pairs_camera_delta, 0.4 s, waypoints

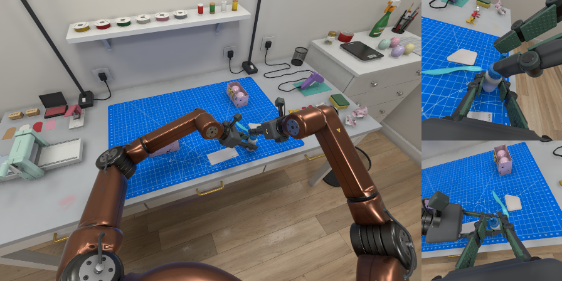R 189 -42 789, -26 2 96, 91 -32 26, 30. L 184 11 867, 74 23 64, 27 76 -59, 35. Camera 1489, 0 -62 -79

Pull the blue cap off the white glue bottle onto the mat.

R: position x=+0 y=+0 z=-1 grip=-30 | L: position x=+0 y=+0 z=+0 rotation rx=+0.0 ry=+0.0 rz=+0.0 grip=-5
